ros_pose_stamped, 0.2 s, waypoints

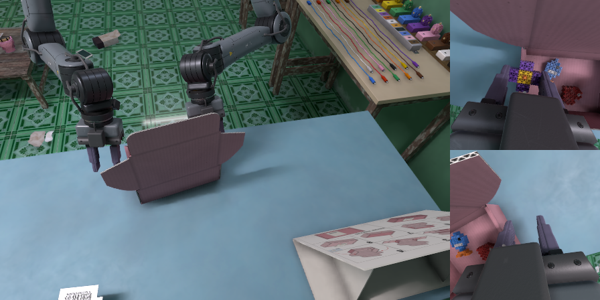R 489 -137 123, 37 -7 -93, -11 -99 4, 40. L 446 140 114, 47 12 -87, 12 -99 -7, 51. Base. Camera 948 48 748, -59 16 -79, 18 98 6
right_pose: {position: {x: 0.4894, y: -0.1366, z: 0.1226}, orientation: {x: 0.980, y: -0.049, z: 0.191, w: 0.028}}
right_gripper: {position: 0.0402}
left_pose: {position: {x: 0.4460, y: 0.1400, z: 0.1137}, orientation: {x: -0.966, y: -0.048, z: -0.247, w: 0.050}}
left_gripper: {position: 0.0513}
base: {forward: 0.0000, left: 0.0000, turn_left: 0.000}

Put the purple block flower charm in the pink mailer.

right_pose: {position: {x: 0.4894, y: -0.1367, z: 0.1227}, orientation: {x: 0.980, y: -0.049, z: 0.191, w: 0.028}}
left_pose: {position: {x: 0.4601, y: 0.0880, z: 0.1136}, orientation: {x: -0.968, y: -0.036, z: -0.245, w: 0.047}}
left_gripper: {position: 0.0490}
base: {forward: 0.0002, left: 0.0002, turn_left: 0.000}
